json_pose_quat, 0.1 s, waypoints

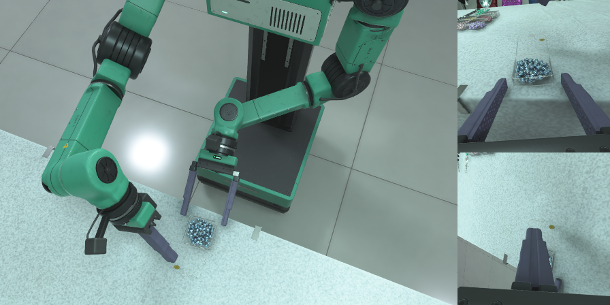R 607 -2 852, 22 54 -81, 11 -84 -53, 0. L 493 12 762, 94 11 -31, 12 -99 0, 80. Camera 671 155 1579, -37 -17 -91, -37 93 -2
{"right": {"position": [0.607, -0.002, 0.852], "rotation": [0.281, -0.952, -0.019, -0.122], "gripper": 0.000}, "left": {"position": [0.493, 0.012, 0.762], "rotation": [0.035, -0.808, -0.049, -0.587], "gripper": 0.080}}

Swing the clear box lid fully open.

{"right": {"position": [0.611, -0.017, 0.874], "rotation": [0.281, -0.952, -0.020, -0.118], "gripper": 0.040}, "left": {"position": [0.493, 0.014, 0.762], "rotation": [0.037, -0.810, -0.050, -0.584]}}
